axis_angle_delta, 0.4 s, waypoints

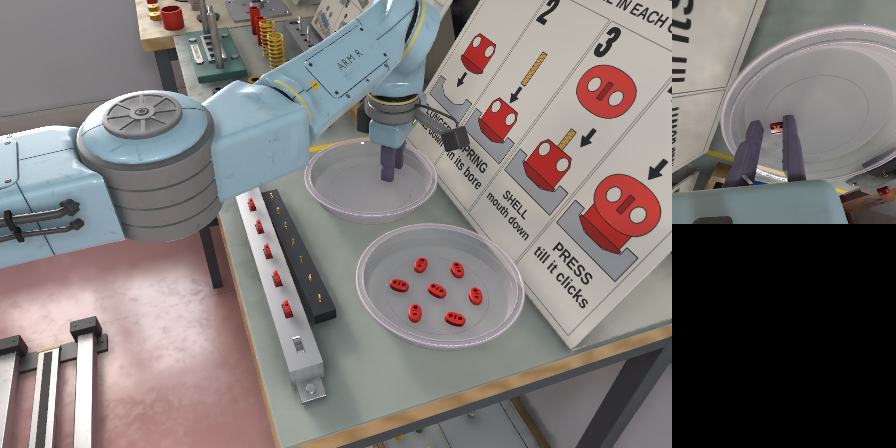R 746 192 16, 0 0 -100, -70 -71 0, 24. Base. Camera 499 -358 445, 22 72 -66, 95 -31 -2

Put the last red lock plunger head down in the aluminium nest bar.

position: 0.0 0.0 0.0; gripper: 1.0
base: 0.0 0.0 0.0
